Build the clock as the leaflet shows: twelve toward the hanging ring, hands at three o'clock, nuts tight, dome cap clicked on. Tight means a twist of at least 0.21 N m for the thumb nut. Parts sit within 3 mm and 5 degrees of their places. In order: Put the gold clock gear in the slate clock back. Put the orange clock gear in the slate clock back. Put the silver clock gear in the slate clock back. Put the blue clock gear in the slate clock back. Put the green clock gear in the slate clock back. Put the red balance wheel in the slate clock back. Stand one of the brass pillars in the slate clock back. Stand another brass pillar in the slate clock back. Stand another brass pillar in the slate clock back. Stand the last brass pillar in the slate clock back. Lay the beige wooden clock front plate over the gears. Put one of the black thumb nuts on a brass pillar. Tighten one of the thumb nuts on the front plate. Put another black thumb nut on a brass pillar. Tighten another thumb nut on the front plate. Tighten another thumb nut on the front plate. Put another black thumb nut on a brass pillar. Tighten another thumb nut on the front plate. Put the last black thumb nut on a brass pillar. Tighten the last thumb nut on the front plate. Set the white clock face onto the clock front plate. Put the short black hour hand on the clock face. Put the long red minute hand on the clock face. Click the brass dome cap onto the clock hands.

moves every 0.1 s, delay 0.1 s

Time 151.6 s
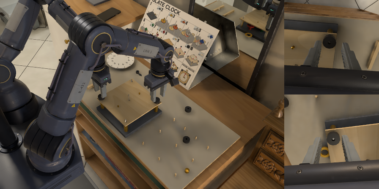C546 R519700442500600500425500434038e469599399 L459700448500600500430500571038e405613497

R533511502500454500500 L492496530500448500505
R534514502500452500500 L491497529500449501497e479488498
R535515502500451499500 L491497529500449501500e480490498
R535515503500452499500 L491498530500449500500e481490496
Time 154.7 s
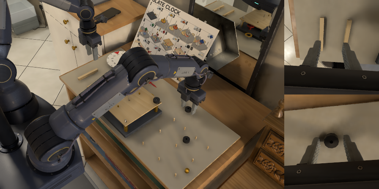C546 R551723445500600500565500424044e498627401 L446695500500600499565499424040e378597489

hold
R499499500500500500460
R499499500500500500460
R499499499501500500460
hold
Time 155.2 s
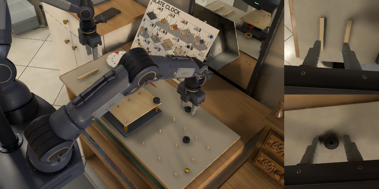C546 R551724445500600500565500424044e498627401 L446695500500600499565499424040e378597489

R499499499500500500500
R499499500
hold
R499499499500500500471
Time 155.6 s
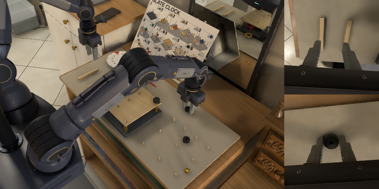C546 R551724445500600500565500424028e498627401 L446695500500600499565499424040e378597489

hold
hold
R500499500
hold
hold
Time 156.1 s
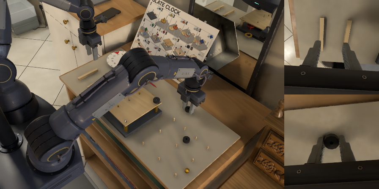C546 R551724445500600500565500424027e498627401 L446695500500600500565499424040e378597489

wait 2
R497489500
R493480502
R480477509
R466481516
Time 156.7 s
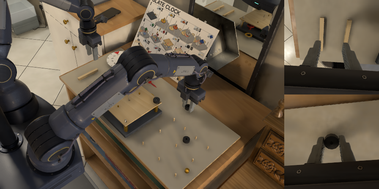C546 R550719446500600500565500424027e497625400 L446695500500600499565499424040e378597489

R459482519
R458482519
R457482520
R458483520
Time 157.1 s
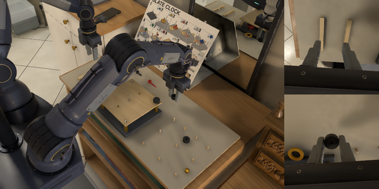C546 R534711454500600500565500424027e488615402 L446695500500600499565499424040e378597489

R457482520
R458482519
R457482520
R458483519
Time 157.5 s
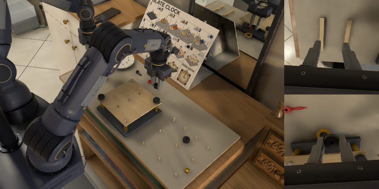C546 R515704463500600500565500424027e478608404 L446695500500600499565499424040e378597489

R459483519
R463484517
R471492513
R480500509
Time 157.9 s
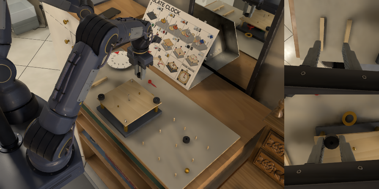C546 R498697471500600500565500424027e470603406 L446695500500600499565499424040e378597489

R489507504
R496509501
R499506500
hold
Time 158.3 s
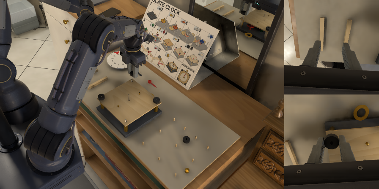C546 R492699474500600500565500424027e468604409 L446695500500600499565499424040e378597489

hold
hold
R496502495
R493506491
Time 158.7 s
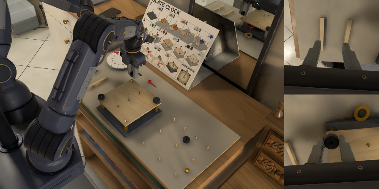C546 R492700474500600500565500424027e468604409 L446695500500600499565499424040e378597489

R495505493
R498503497
R500502499
hold
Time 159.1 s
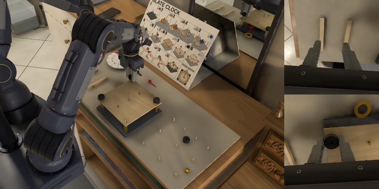C546 R490702472500600500565500424027e468603408 L446695500500600499565499424040e378597489

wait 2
R499500499
R499502500
R499504500
R500505499
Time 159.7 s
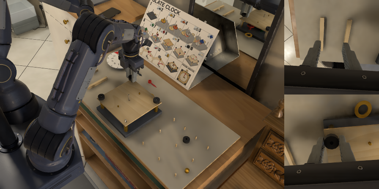C546 R490703472500600500565500424027e468603409 L446695500500600499565499424040e378597489

R500505499
R500504499
R499503499
hold
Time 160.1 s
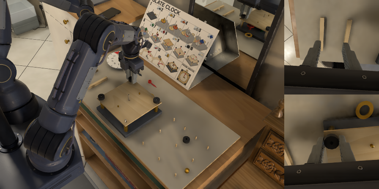C546 R490705472500600500565500424027e468604409 L446695500500600499565499424040e378597489

hold
R500499499
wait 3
R500499499500500500515
R500499499500500500511
hold
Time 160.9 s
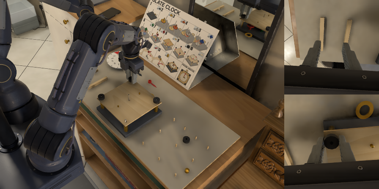C546 R490705472500600500565500424027e468604409 L446695500500600499565499424040e378597489

hold
R499500499
hold
hold
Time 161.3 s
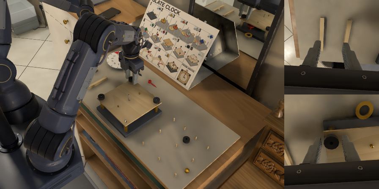C546 R490705472500600500565500424038e468604409 L446695500500600499565499424040e378597489

hold
R500488499
R503479496500500500506
R513482482
R525491468 L501499497500498500504
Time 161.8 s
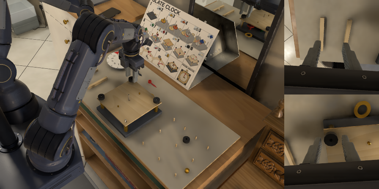C546 R491701472500600500565500424038e468603407 L446695500500600499565499424040e378597489

R532498460 L510499492500490500500
R535500458 L521499486500479500500
R534502458 L532498479500468500500
R533502458 L540497474500459500500
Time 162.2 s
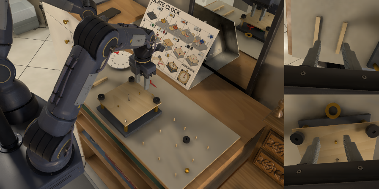C546 R504699456500600500565500424044e472600396 L450695497500600499577499436044e382597488

R532501459 L544497471500456500500
R534501458 L546497470500453500500
R534502458500500499500 L546497470500453500500
R533502458 L544498471500454500500
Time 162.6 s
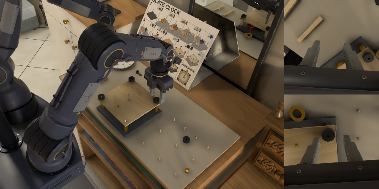C546 R519700438500600500565500424044e477599386 L470694485500600500600500496044e399600482

R532501459 L540500474500456499500
R533502459 L536502477500460499500
R533506459 L523508485500475499500
R530512463 L508513494
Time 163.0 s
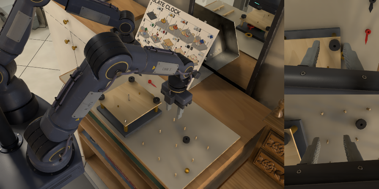C546 R534701419500600500565500424044e481601378 L488694473500600500581500559044e416605471

R522523472 L500509499
R514533481
R506529491 L499500501
R502520497
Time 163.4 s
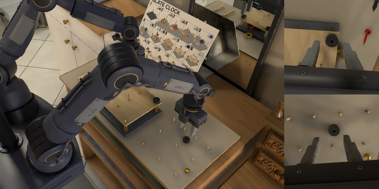C546 R545711407500600500565500424044e488606376 L490698472500600500577500564044e419606469

R499508500 L498499500
hold
R499499500
hold
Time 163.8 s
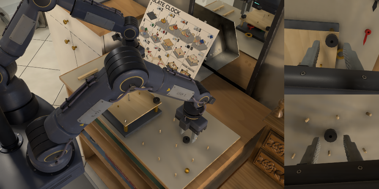C546 R545717406500600500565500424044e490609377 L490698472500600500577500564044e418606470

hold
hold
L498499501
R498499501
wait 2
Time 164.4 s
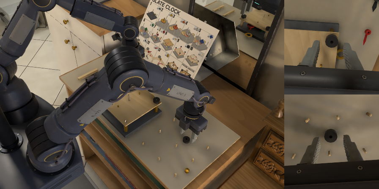C546 R545717406500600500565500424044e491609377 L490698472500600500577500564044e418606470

hold
R499507500 L499508501e504505505
R498515500500499500500 L499516501
R498516500 L499517501
R499511500 L499512499
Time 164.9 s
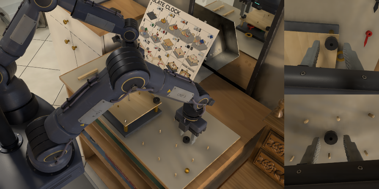C546 R545720406500600500565500424044e492610378 L490701472500600500577500564044e419608471

R498506500 L499506499500500500500
L499502500
hold
R499499500500500500460 L498499500500500500460
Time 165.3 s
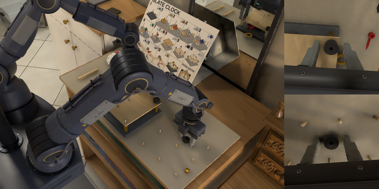C546 R545724406500600500566500424044e493612379 L491705472500600500577500564044e421609471

R499499500500500500460 L498499500500500500460
R499499500500500500460 L499499500500500500460
L499499500500500500460
R499499500500500500470 L499499500500500500472
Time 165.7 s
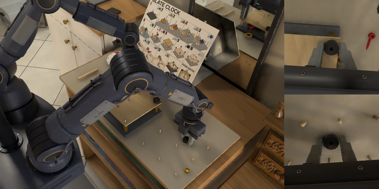C546 R545724406500600500566500424026e493612379 L490705472500600500577500564028e421609471

hold
hold
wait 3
R497489500500499500500
R493479501500494500500
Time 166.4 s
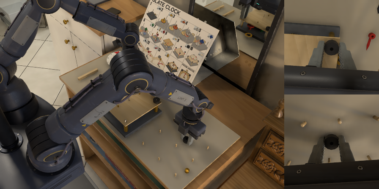C546 R545723406500600500566500425025e494612379 L490705472500600500577500564027e421609471

R481478503500478500500
R469483505500463500500
R463484506500454500500
R461484506500452500500
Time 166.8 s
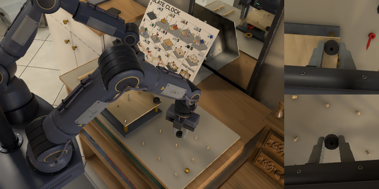C546 R536715407500600500590500456025e488606374 L490705472500600500577500564027e421609471

R460484506500451500500
R461484506500452500500
R461484506500452500500
R461484506499452500500
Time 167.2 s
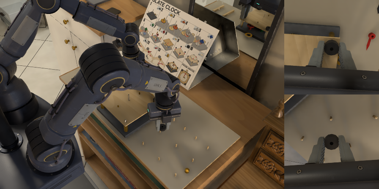C546 R519708410501600500596499528025e479599367 L490705472500600500577500564027e421609471

R461485505499452500500
R460485505500452501500
R460484505500451501500
R462484506500452501500
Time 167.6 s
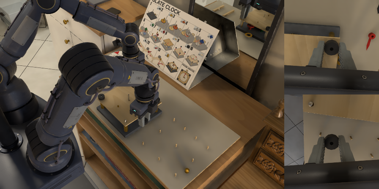C546 R502702412501600500552500585025e471594360 L490705472500600500577500564027e421609471

R462485506500454500500
R465487505500458500500
R474494503500468501500
R483501502500478501500
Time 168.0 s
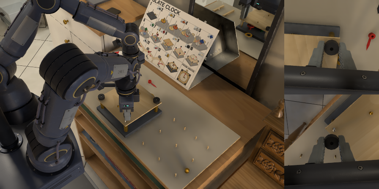C546 R487696414501600500488500599025e463592356 L490705472500600500577500564027e421609471

R491507501500489500500
R495510500
R498507500500500500500
hold
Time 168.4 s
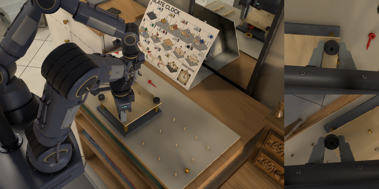C546 R484699415500600500474500597025e464592356 L490705472500600500577500564027e421609471

R499499500
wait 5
R500500500
hold
hold
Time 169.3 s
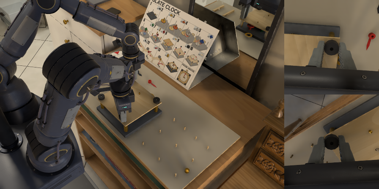C546 R484699415500600500474500597025e464592357 L490705472500600500577500564027e421609471

hold
R503503501
R507506503
R506505503
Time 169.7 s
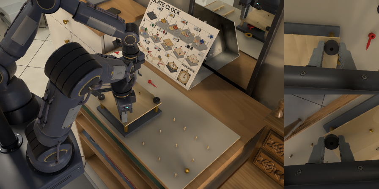C546 R485701415500600500474500597025e465592357 L490705472500600500577500564027e421609471

R502503501
hold
hold
hold
R498501500
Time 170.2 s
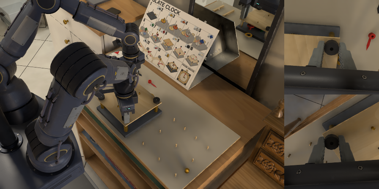C546 R486702416500600500474500597025e468593359 L490705472500600500577500564027e421609471

R498503500
R499504500
R500504501
R499505500
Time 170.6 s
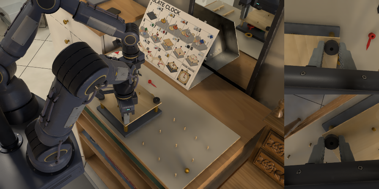C546 R486703416500600500474500597025e468593359 L490705472500600500577500564027e421609471

R499504500
R499503500
R499499500
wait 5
R499499500500524500500 L499499500500523500500
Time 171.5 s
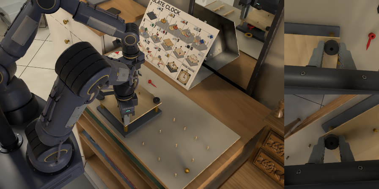C546 R486705416500600500474500597025e469594360 L490705472500600500577500564027e421609471

R499499500500549500500 L499499500500546500500
R499499500500558500500 L499499500500554500500
R499499500500557500500 L499499500500554500500
R499499500500557500500 L499499500500553500500
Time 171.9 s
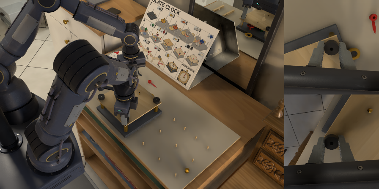C546 R486705416500600500532500595025e468593361 L490705472500600500599500514027e421610475

R499499500500558500500 L499499500500554500500e498508517
R499499500500559500500 L499499500500555500500
R499499500500559499500 L499499500500555500500
R499499500500557499500 L499499500500553500500
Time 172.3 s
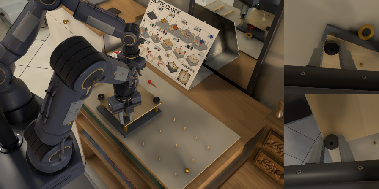C546 R486705416500600500594500535025e466592363 L490705472500600500577500436027e420614482

R499499500500557500500 L498500500500553500500
R499499500500558500500 L498500500500554500500
R499499500500557499500 L498500500500554500500e499512515
R499499500500557499500 L498500500500554500500
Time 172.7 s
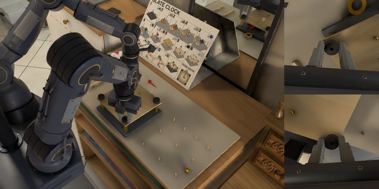C546 R486705416500600500587500450025e464591364 L491705472500600500506500400027e419617487

R499499500500557500500 L498500500500554500500
R499499500500558500500 L498500500500555500500
R499499500499559500500 L498500500500554500500
R499500500499559500500 L498500500500554500500
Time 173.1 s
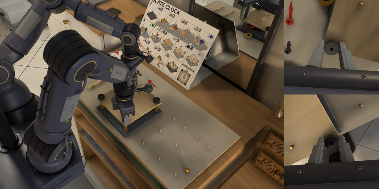C546 R486705416500600500518500402025e462590366 L491705472500600500431500428027e419621493

R499500500500557500500 L498500500500554500500e500513512
R499500500500558500500 L498500500500554500500
R499500500499557500500 L498500500500553500500
R499500500500559500500 L499500500500555500500
